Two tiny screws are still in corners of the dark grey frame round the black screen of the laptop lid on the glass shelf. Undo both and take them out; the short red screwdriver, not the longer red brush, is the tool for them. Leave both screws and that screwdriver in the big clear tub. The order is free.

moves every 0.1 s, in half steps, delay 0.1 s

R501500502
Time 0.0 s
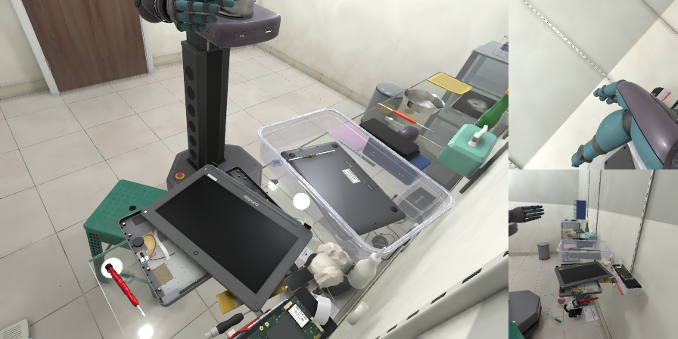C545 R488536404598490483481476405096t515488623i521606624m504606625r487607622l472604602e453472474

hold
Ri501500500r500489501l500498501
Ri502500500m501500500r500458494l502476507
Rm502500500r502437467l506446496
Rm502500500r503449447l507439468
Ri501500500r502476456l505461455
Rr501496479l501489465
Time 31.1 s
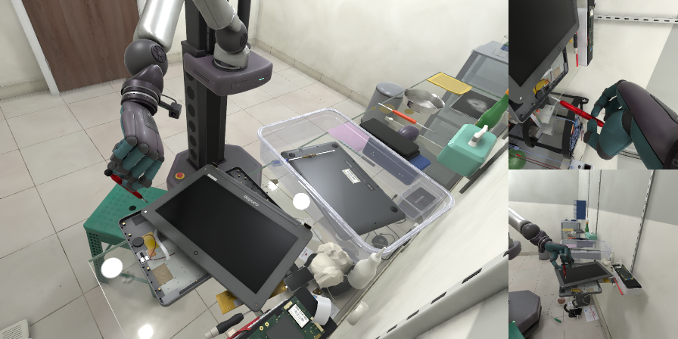C545 R455590326451558436578496437000t518535606i519555608m506545563r489543556l478542551e458526457

R503518510499478521500
R503532508
R502536506499494506500
R501530504
hold
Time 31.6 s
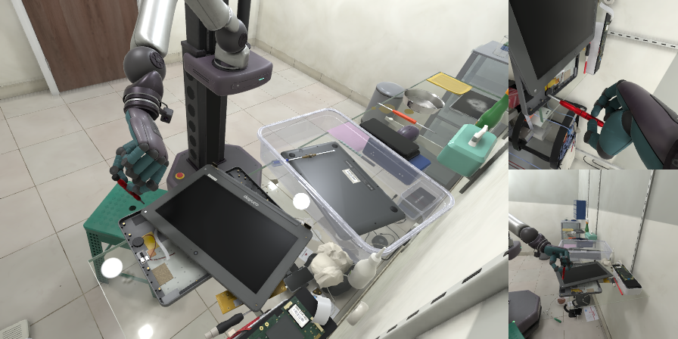C545 R455594327452552429584505447000t518536607i519556608m506545563r489543556l478542551e451530458

R500506503
hold
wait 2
R500504503
R501510504
R501514504
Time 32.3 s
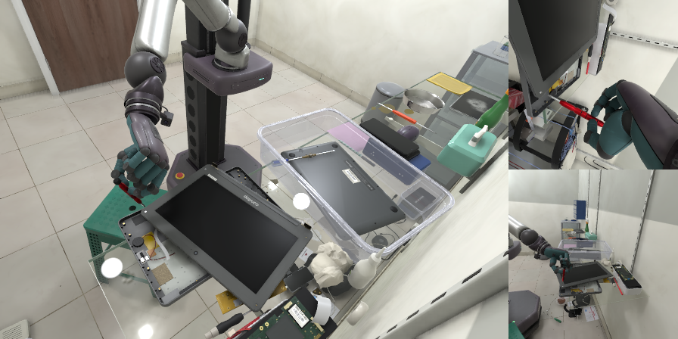C545 R455596327452552429584505447000t518536607i519556608m506545563r489543556l478542551e449531458

R501514507
R499510506
hold
R500500503
hold
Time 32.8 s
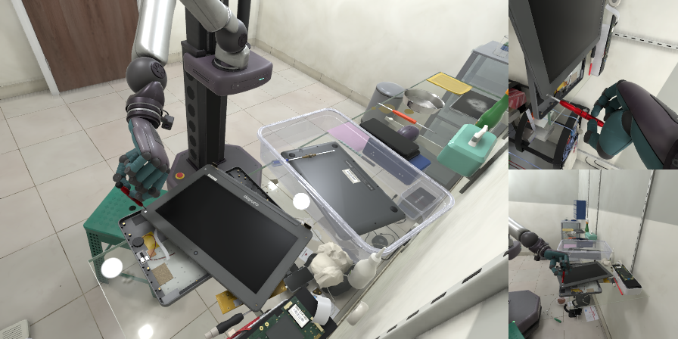C545 R455599327452552429584505447000t518536607i519556608m506545563r489543556l478542551e448532457

hold
hold
hold
R501498502
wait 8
R500500503
hold
hold
hold
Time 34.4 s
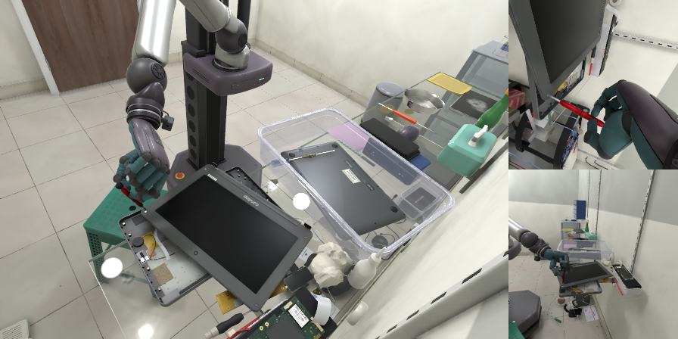C545 R455599327452552429584505447000t518536607i519556608m506545563r489543556l478542551e448532457

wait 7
R501500502
hold
hold
hold
R500496503
R500494503
R498494501
R499494498
R499498498
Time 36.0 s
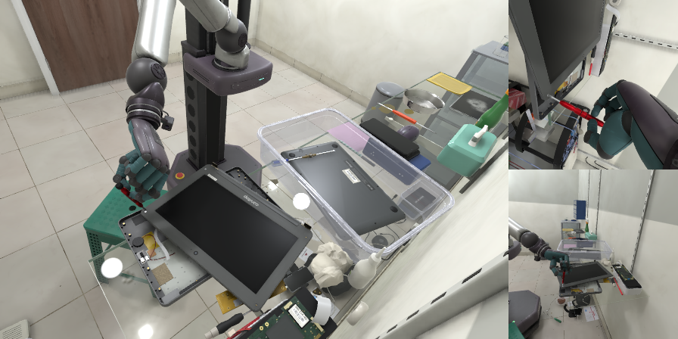C545 R455599327452552429584505447000t518536607i519556608m506545563r489543556l478542551e448532457

hold
hold
R500500503
Rt502505497
hold
hold
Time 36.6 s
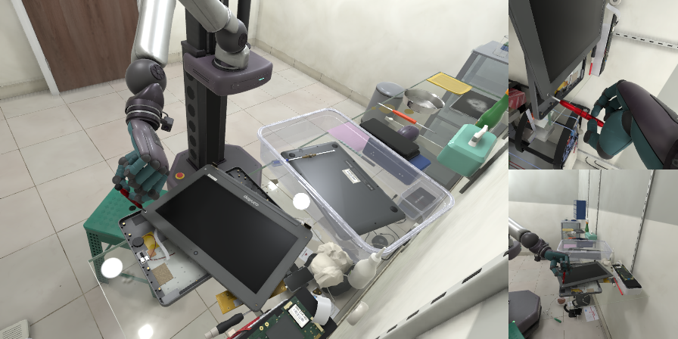C545 R455600327452552429584505447000t518536607i519556608m506545563r489543556l478542551e448533457

hold
hold
hold
hold
R500500503
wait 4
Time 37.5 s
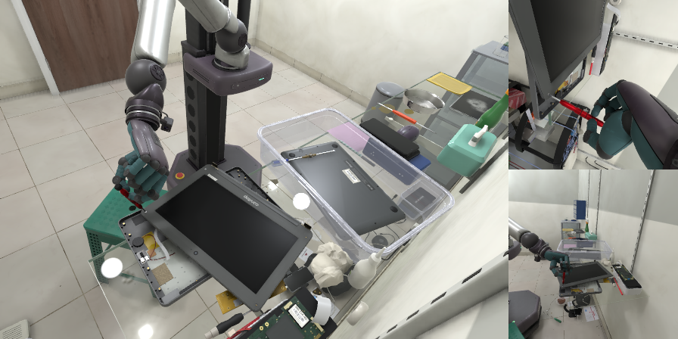C545 R455600327452552429584505447000t519536606i519556608m506545563r489543556l478542551e448533457

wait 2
R501498502
hold
R501498504
hold
R500500503
R501500502
hold
Rt500507497i501493496
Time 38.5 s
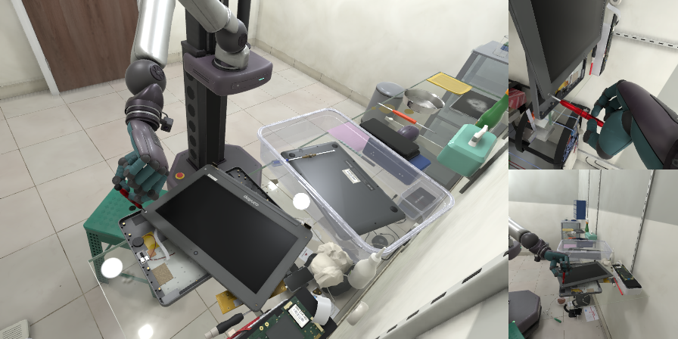C545 R455600327452552429584505447000t519536606i519556608m506545563r489543556l478542551e448533457

Rt500508496i501492495
Rt500509495i502491494
Rt500510495i502490494
Rt501512494i503489493
Rt501512493
R502498506497500502500
R505498509492500506500
R507496512487500510500
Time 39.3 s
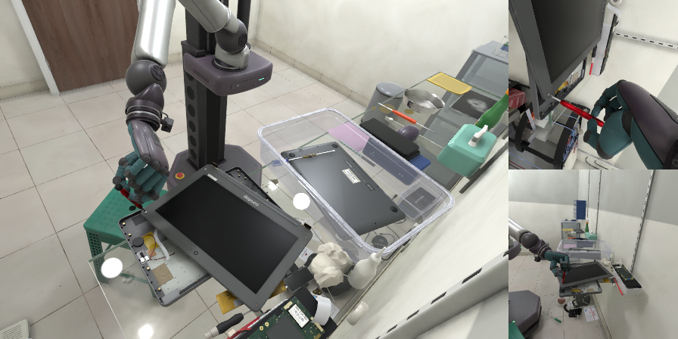C545 R455600327452551429584505447000t518536606i519556608m506545563r489543556l478542551e448533457

R509496515483500511500
R509498515481500512500
R509498515481500512500e460522513
R510498513485498509500e466520511
Re476514506
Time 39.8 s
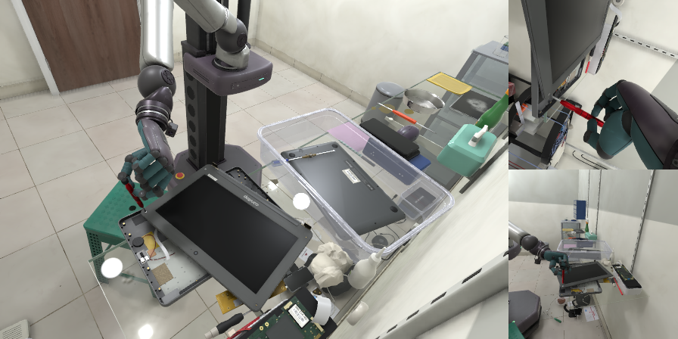C545 R456599329448540424584506446000t518536606i519556608m506545563r489543556l478542551e443535459

R502498506495500504500
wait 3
Rt501514492i503486491
Rt502518489i504483488
Rt502519488i504482487
Rt502520488i504481487
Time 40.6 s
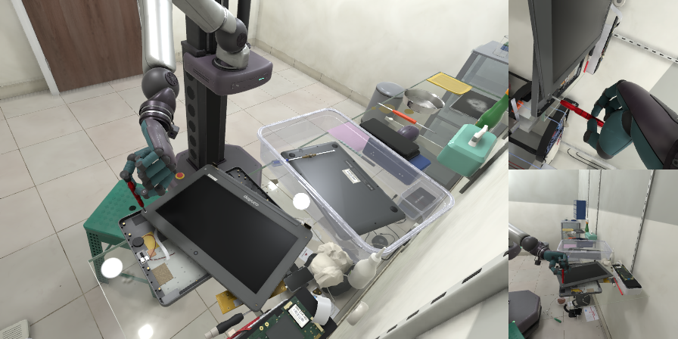C545 R457599330448536423584506446000t518536606i519556608m506545563r489543556l478542551e441536460

Rt501516491i503484490r500500499
Ri503484489
Rt502518489i504483487
R501500502500498500500t502519487i504481485
R502500503500488500500
R502500503500478500500t502518489i504483487
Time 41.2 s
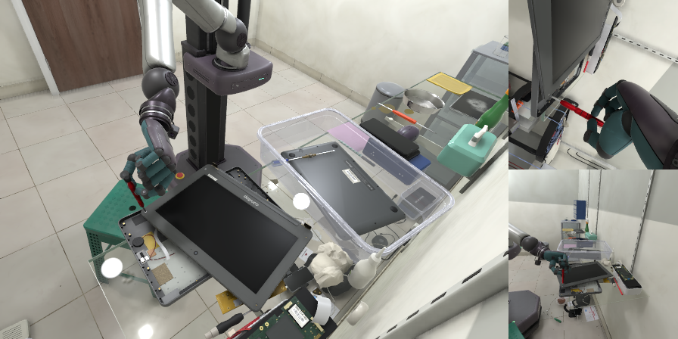C545 R457599329448536423584506446000t518536607i519555608m506545563r490543556l478542551e440536460

R500500503500470500500t502519488i504481486
R500500503500468500500
R500500503500466500500
R500500503500466500500
R498500501499464498500
